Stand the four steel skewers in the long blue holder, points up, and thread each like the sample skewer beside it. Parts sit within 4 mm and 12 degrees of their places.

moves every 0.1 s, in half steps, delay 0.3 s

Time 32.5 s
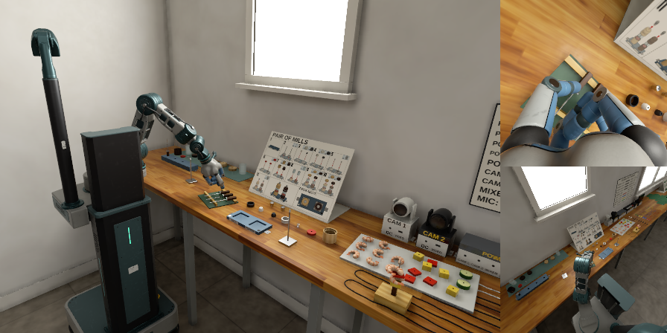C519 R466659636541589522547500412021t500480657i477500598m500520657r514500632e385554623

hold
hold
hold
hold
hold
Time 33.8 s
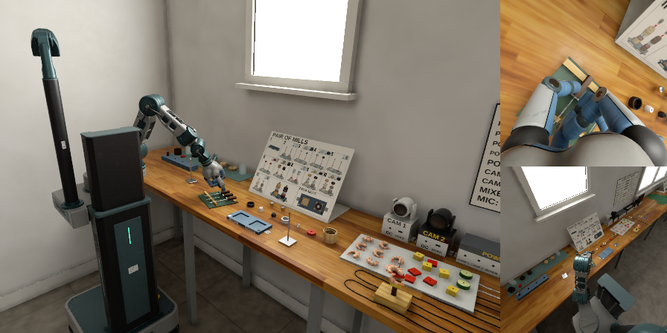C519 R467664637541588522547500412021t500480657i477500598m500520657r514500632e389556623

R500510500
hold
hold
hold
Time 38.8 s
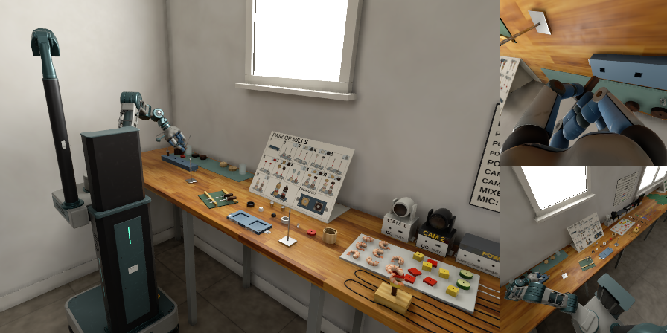C519 R395641741565576499501500600009t500487657i477500598m500514657r514500632e339560685

R451526564508448480500
R456524560510452480500
R463522551509458484500
R467518546511462487500
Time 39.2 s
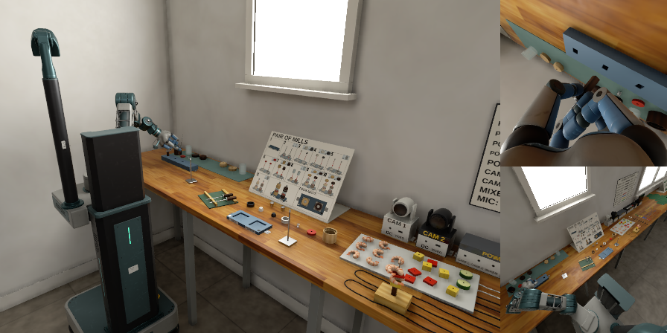C519 R384646757572563529462500593009t500487657i477500598m500514657r514500632e331561688

R471516539510468488500
R477516535509472490500
R481520528506476494500
R487522521506482495500
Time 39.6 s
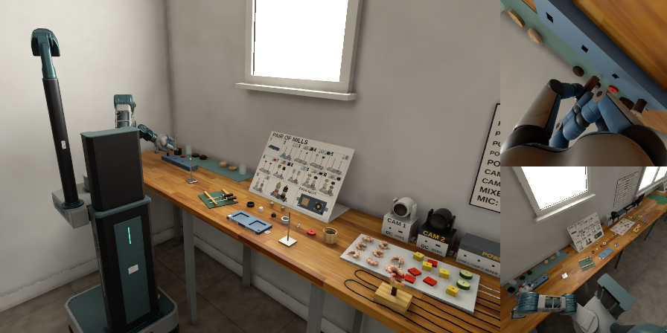C519 R375650768566552554437500578009t500487657i477500598m500514657r514500632e329564690

R492522512505490497500
R496520505503496499500
R499510502
R500504500
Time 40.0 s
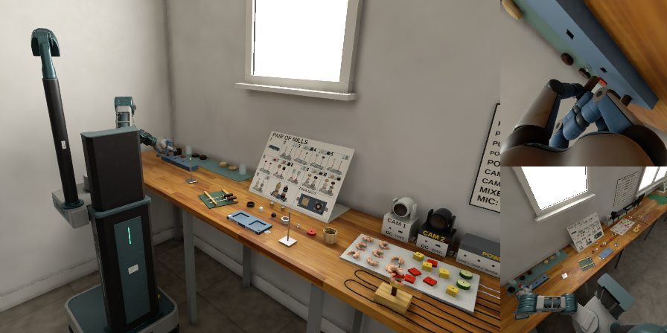C519 R373654772562548562429500571009t500487657i477500598m500514657r514500632e328568694

R500500500
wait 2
R500504500
R500508500500502500500
R500510500
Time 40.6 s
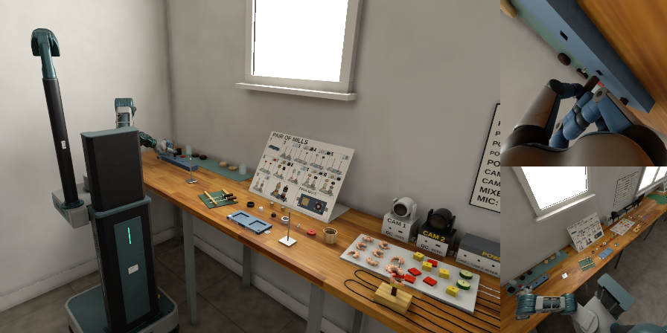C519 R373655773562548563429500570009t500487657i477500598m500514657r514500632e328569695

R500510500
R500512500e501514504
R500512500
R501516498
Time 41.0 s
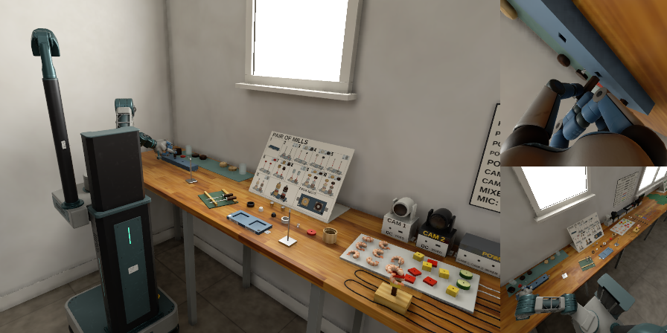C519 R373657773562548562429500571009t500487657i477500598m500514657r514500632e327570696

R498518499
R498520499
R500520500
R500516500
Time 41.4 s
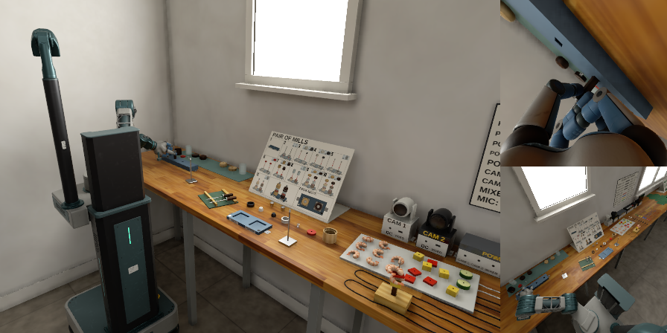C519 R373660772562548562429500571009t500487657i477500598m500514657r514500632e327573697

R499508502
R500504500
hold
hold
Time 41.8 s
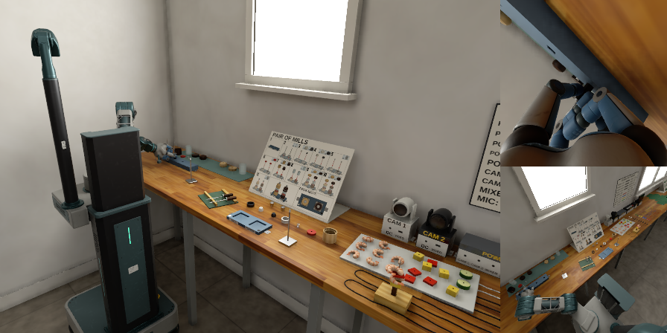C519 R373664773562548562429500571009t500487657i477500598m500514657r514500632e326575699

hold
Rt500489500m500508500
Rt500489498
Rt500489497m500508499
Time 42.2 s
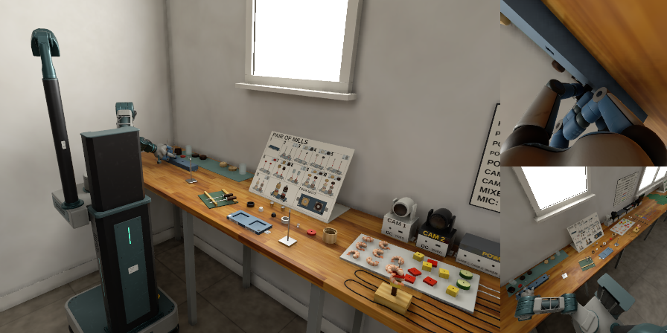C519 R373664773562547562429500571009t500487657i477500598m500514657r514500632e326575699

Rt500497500m500503500
Rt500502502m500500501
Rt500504503m500498501
Rt500504501
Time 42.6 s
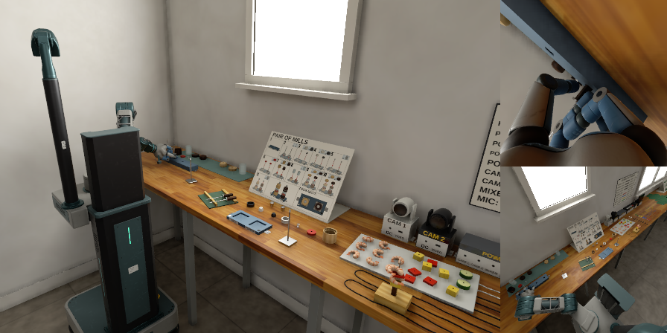C519 R373664773562548562429500571028t500475655i477500598m500522657r514500632e326575699

hold
hold
hold
Re493498508
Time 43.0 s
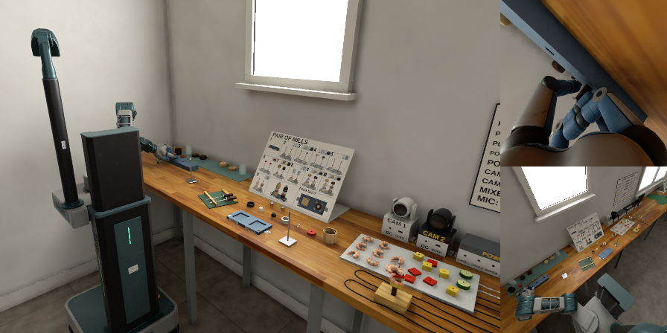C519 R373664773562548562429500571022t500480657i477500598m500520658r514500632e326575699

Re486494517
Re484492518
Re484494516
hold
Re486494512
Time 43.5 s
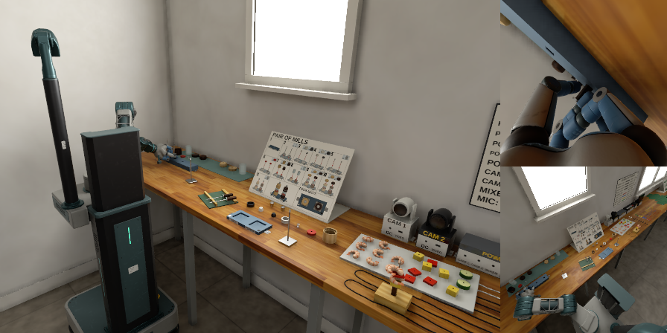C519 R373664773562548562429500571021t500480657i477500598m500520658r514500632e324574702

hold
Re482496509
hold
hold
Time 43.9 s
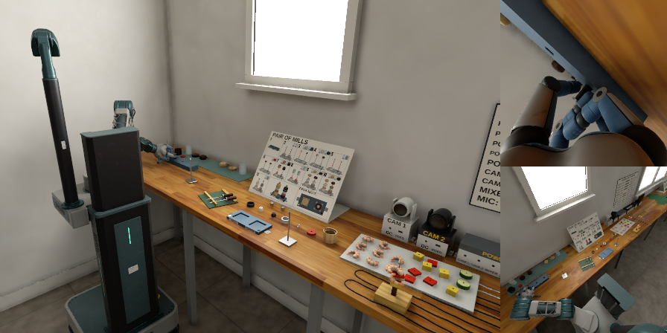C519 R373664773562548562429500571021t500480657i477500598m500520658r514500632e322573704

Re487498500
hold
Re485500495
hold
